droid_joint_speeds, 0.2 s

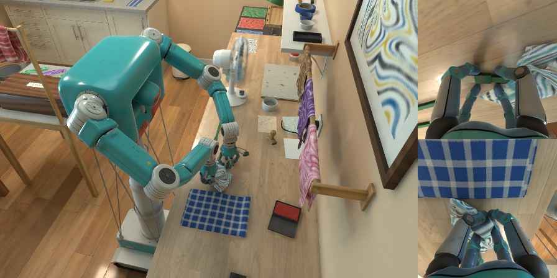R joints 55 28 -78 92 60 -78 -60, 391 -95 964, 0 0 -100, -71 70 0, 1, tips 0 -9 125, 10 0 126, 0 5 127, -8 0 127. L joints 59 16 -81 64 -115 70 0, 452 69 922, 0 0 -100, 46 -89 0, 38, tips 0 26 123, 26 0 123, 0 -26 123, -25 0 123. Torso joints 681. Base. Camera 582 -909 2011, -16 71 -69, 98 22 -1

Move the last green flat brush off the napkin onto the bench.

[0.00, 0.00, 0.00, 0.00, 0.00, 0.00, 0.00, 1.00, 0.000, 0.000, 0.000, 0.000, 0.000, 0.000, 0.000, 0.000, 0.000, 0.000, 0.000, 0.000, 0.00, 0.00, 0.00, 0.00, 0.00, 0.00, 0.00, 0.69, 0.000, 0.000, 0.000, 0.000, 0.000, 0.000, 0.000, 0.000, 0.000, 0.000, 0.000, 0.000, 0.000, 0.000, 0.000, 0.00]
